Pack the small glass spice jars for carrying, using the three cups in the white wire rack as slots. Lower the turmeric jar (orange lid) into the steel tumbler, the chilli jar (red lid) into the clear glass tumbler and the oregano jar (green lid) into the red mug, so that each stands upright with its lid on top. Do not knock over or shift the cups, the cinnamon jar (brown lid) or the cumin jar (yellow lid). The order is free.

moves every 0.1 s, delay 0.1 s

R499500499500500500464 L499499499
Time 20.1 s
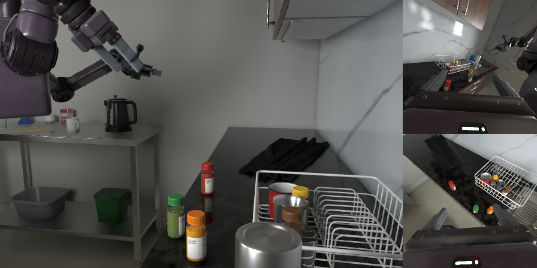C510 R461499439557573537556499417110e409415478 L448499577546507411414476454110e346520625

R505503498500502500500
R515508496500506500500
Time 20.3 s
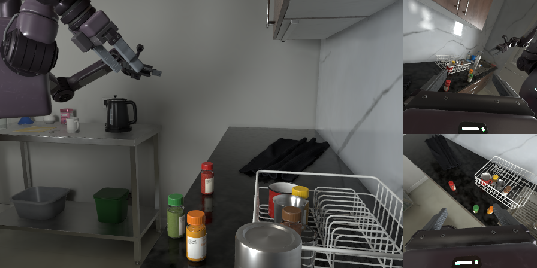C510 R462500439557573537555499417110e410415477 L448499577546507411414476454110e346520625

R526516495500509500500
R535523494500513500500
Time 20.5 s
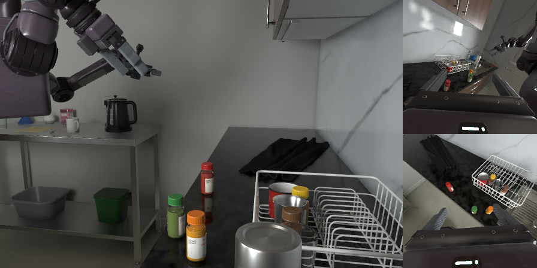C510 R467503438559574533550499413098e414416477 L448499577546507411414476454110e346520625

R538529495500515501500
R536533498500516501500
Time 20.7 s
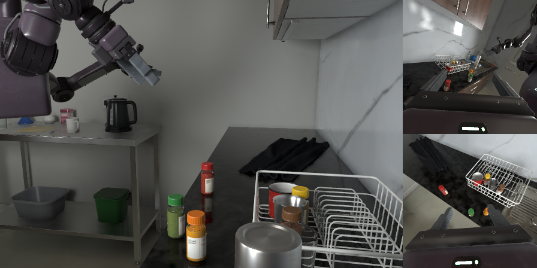C510 R476510436562574526540500408074e420418478 L449499577546507411414476454110e346520625

R528538503500516500500e526513509
R519542507500516500500
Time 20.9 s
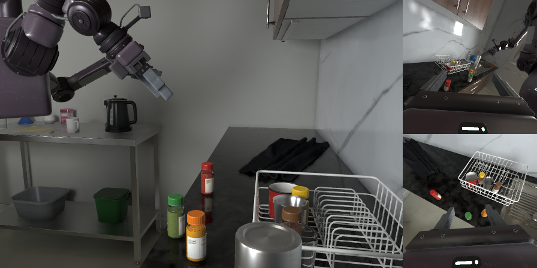C510 R483518437564575519529500404074e426421479 L449499577546507411414476454110e346520625

R510545510500516500500
R502547511500516500500
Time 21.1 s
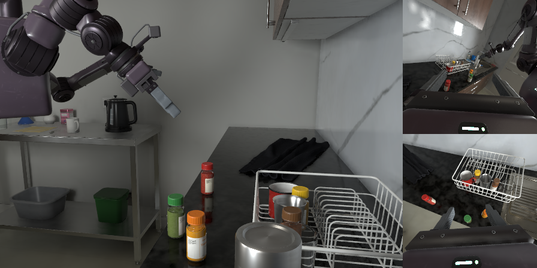C510 R486528439565575511517500401074e432424482 L449499577546507411414476454110e345520625

R496541510500514500500
R494530507500511500500e522527527
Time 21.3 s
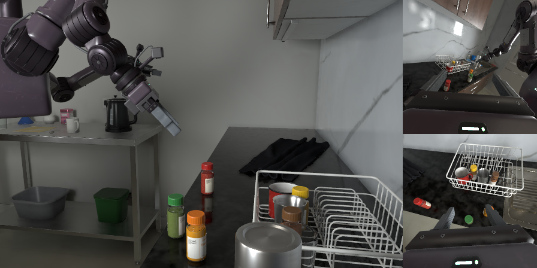C510 R486538441566575504506500400074e437429485 L449499577546507411414476454110e345520625

R494524504500508500500e530549547
R495523504500507500500e528566558
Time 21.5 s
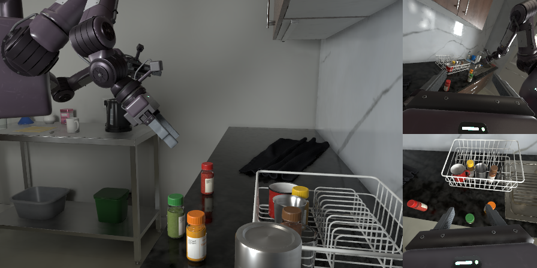C510 R485543442566575500499500400074e444438494 L448499577546507411414476454110e345520625

R494528505500509501500e514567555
R492537505500512501500e499552544
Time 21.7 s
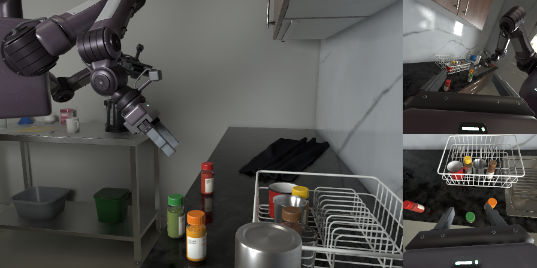C510 R484549443566575495493500400074e448453506 L449499577546507411414476454110e345520625

R491537504500511500500e491534532
R493526502500506499500e492522521
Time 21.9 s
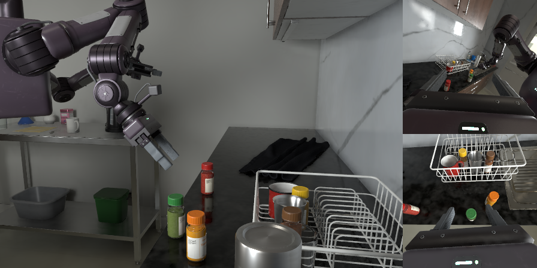C510 R483558445565575490484500401074e447461513 L449499577546507411414476454110e345520625

R496514500500503500500e494512512
R498506499e496505506
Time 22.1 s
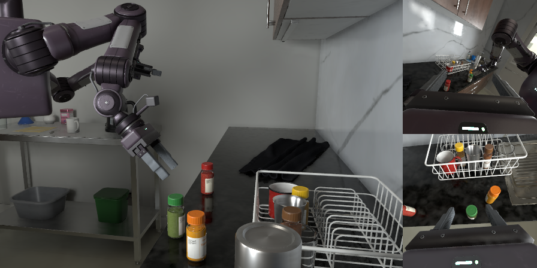C510 R482561445565575488482500402074e446464515 L448499577546507411414476454110e345520625

Re498502503
hold
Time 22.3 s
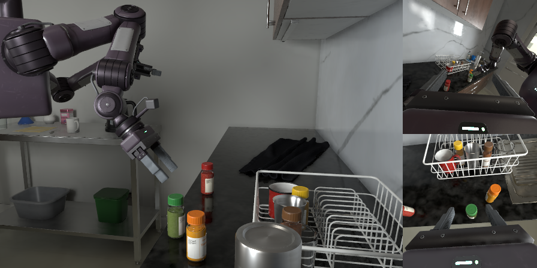C510 R482562445565575488482500402074e446464515 L448499577546507411414476454110e345520625

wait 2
R499499498
R498498497
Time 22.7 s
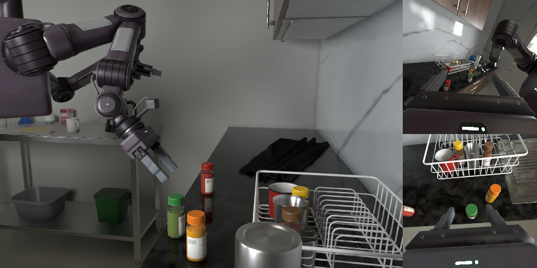C510 R482562445565575488482500402074e446464515 L448499577546507411414476454110e345520625

R498498497
hold
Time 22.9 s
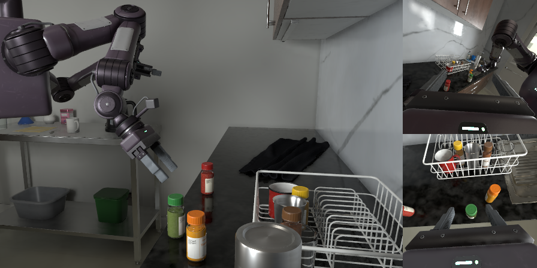C510 R481562445564575488482500402074e446464515 L448499577546507411414476454110e345520625

hold
hold
R503509497
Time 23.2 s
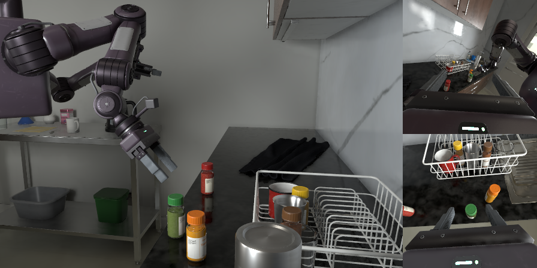C510 R481562445564575488482500402074e446464515 L449499577546507411414476454110e345520625

R508520496
R509527497
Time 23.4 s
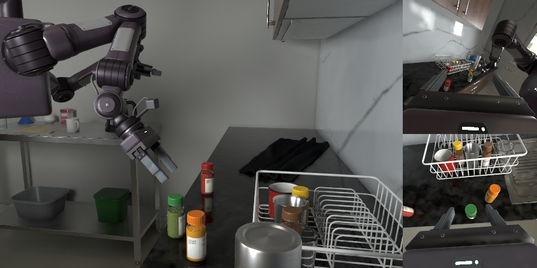C510 R482563444565575488482500402074e447465515 L448499577546507411414476454110e345520625

R508527497
R505522497
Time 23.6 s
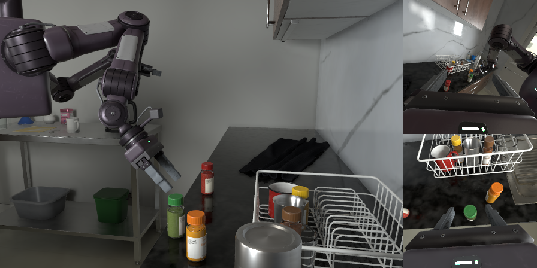C510 R485571444564576488482500402074e450472514 L449499577546507411414476454110e345520625

R502516498
R500508499
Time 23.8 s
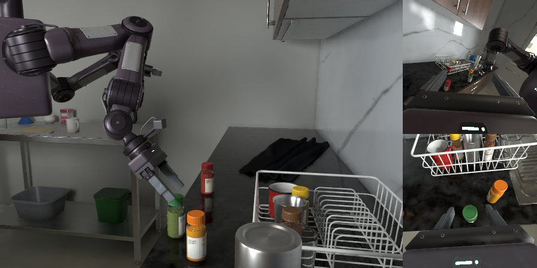C510 R486575443564576488482500402074e451474513 L449499577546507411414476454110e345520625

hold
hold
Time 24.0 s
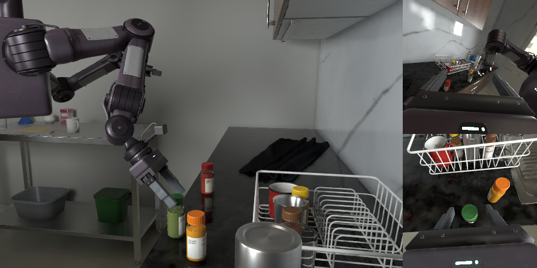C510 R486577443565575488482500402074e451474513 L449499577546507411414476454110e345520625

R499499499500500500460
R499499499500500500460
R499499499500500500460
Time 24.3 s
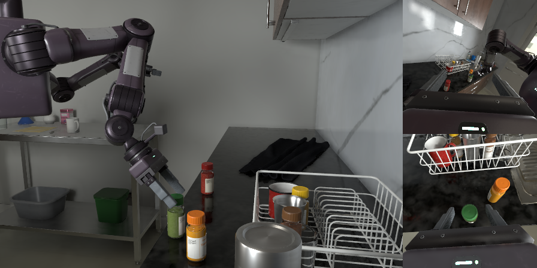C510 R486577443565575488482500402074e451474513 L448499577546507411414476454110e345520625

hold
R499499499500500500460
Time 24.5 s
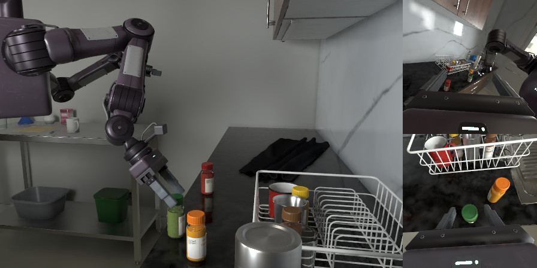C510 R486577443564575488482500402053e451474513 L449499577546507411414476454110e345520625

hold
hold
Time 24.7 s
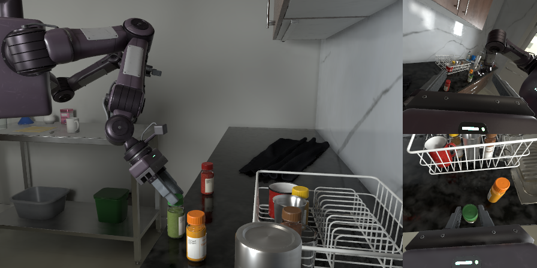C510 R486577443564575488482500402038e451474513 L449499577546507411414476454110e345520625

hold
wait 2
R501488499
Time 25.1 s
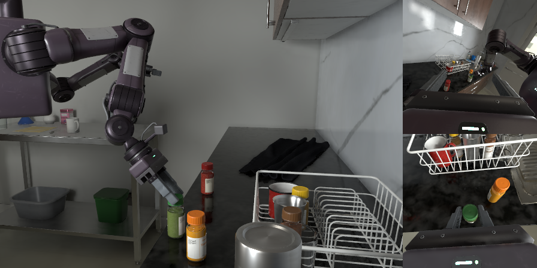C510 R486577443564576488482500402038e451474513 L449499577546507411414476454110e345520625

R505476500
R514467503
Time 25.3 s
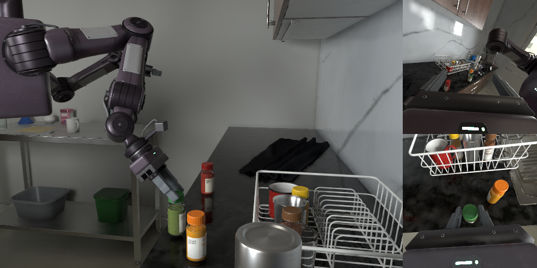C510 R488572444564576488482500402039e449472515 L449499577546507411414476454110e345520625

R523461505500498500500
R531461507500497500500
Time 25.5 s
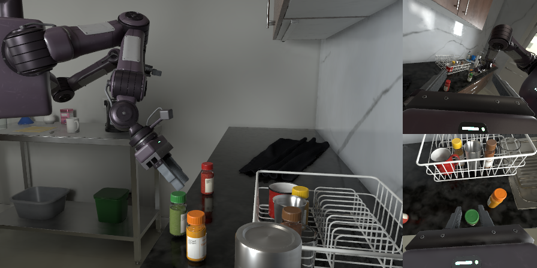C510 R491566444564575488482500402039e448469515 L448499577546507411414476454110e345520625

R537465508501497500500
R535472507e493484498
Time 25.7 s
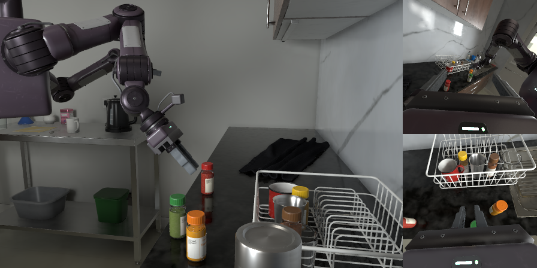C510 R501556447565576490485500401020e444461516 L448499577546507411414476454110e345520625

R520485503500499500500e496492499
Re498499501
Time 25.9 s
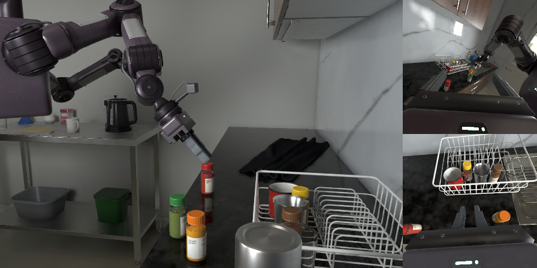C510 R506552447564576491486500401020e443459515 L449499577546507411414476454110e345520625

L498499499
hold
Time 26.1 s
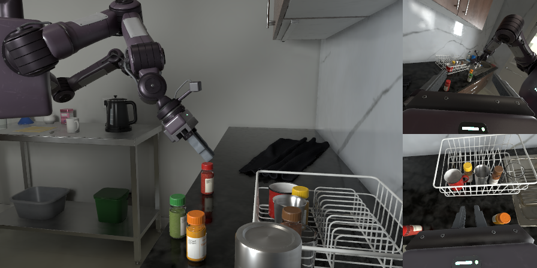C510 R506552447564576491486500401020e443459515 L449499577546507411414476454110e345521625

R494501499500500500540
R486504497500501500540
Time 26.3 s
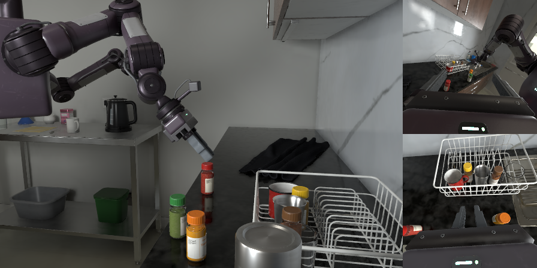C510 R505552447565576491486500401020e443459515 L448499577546507411414476454110e345520626

R475507496500501500540
R465508494500502500540
